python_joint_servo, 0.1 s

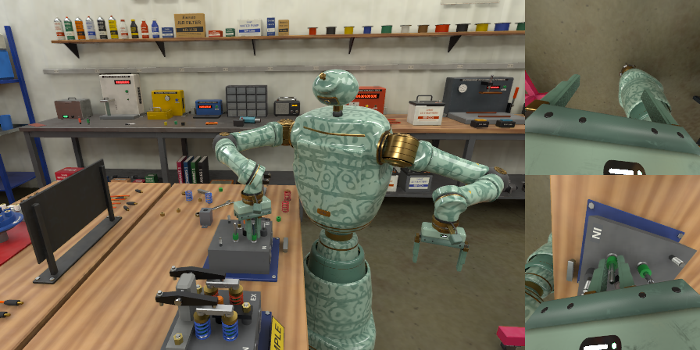R joints 100 18 -95 86 -122 102 -28, 525 -53 119, 1 1 -100, 90 -43 0, 19. L joints 127 126 -127 142 107 -115 76, 222 433 60, 0 0 -100, 29 -96 0, 110. Torso joints 275. Base. Camera 1199 555 661, -72 -60 -35, -64 77 -1
right.servo_j([1.746, 0.314, -1.651, 1.500, -2.121, 1.781, -0.495])
right.gripper.move(0.019)
left.servo_j([2.221, 2.203, -2.224, 2.480, 1.862, -2.002, 1.318])
left.gripper.move(0.110)
torso.move(0.275)
base.move(0.000, 0.000, 0.000)

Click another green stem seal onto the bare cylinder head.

right.servo_j([1.730, 0.312, -1.658, 1.490, -2.128, 1.767, -0.495])
right.gripper.move(0.000)
left.servo_j([2.222, 2.196, -2.226, 2.478, 1.863, -2.001, 1.322])
